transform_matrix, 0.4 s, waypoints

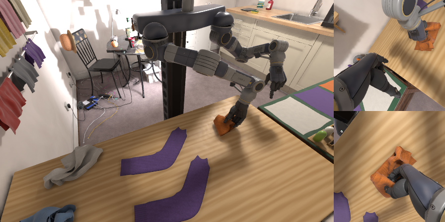R 441 29 823, 14 -85 -50, -8 50 -87, 11, tips 16 36 123, 21 61 124, 4 62 124, -12 59 122, -28 60 110. L 424 320 924, 0 0 -100, -85 52 0, 70, tips 15 12 123, 15 -103 125, 6 -43 74, -10 -40 66, -22 -39 60. Base. Camera 836 -507 1449, -67 31 -67, 44 90 -3
right matrix: -0.987 -0.079 0.139 0.441 -0.160 0.495 -0.854 0.029 -0.001 -0.865 -0.502 0.823; gripper: 0.011; thumb: 0.016 0.036 0.123; index: 0.021 0.061 0.124; middle: 0.004 0.062 0.124; ring: -0.012 0.059 0.122; little: -0.028 0.060 0.110
left matrix: -0.522 -0.853 0.002 0.424 -0.853 0.522 -0.001 0.320 0.000 -0.003 -1.000 0.924; gripper: 0.070; thumb: 0.015 0.012 0.123; index: 0.015 -0.103 0.125; middle: 0.006 -0.043 0.074; ring: -0.010 -0.040 0.066; little: -0.022 -0.039 0.060
base: 0.000 0.000 0.000

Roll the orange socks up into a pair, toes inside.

right matrix: -0.984 -0.090 0.153 0.433 -0.178 0.492 -0.852 0.032 0.001 -0.866 -0.500 0.822; gripper: 0.000; thumb: 0.016 0.043 0.121; index: 0.021 0.056 0.123; middle: 0.004 0.061 0.124; ring: -0.012 0.058 0.122
left matrix: -0.522 -0.853 0.002 0.424 -0.853 0.522 -0.001 0.320 0.000 -0.002 -1.000 0.924; index: 0.015 -0.106 0.124; little: -0.021 -0.039 0.060
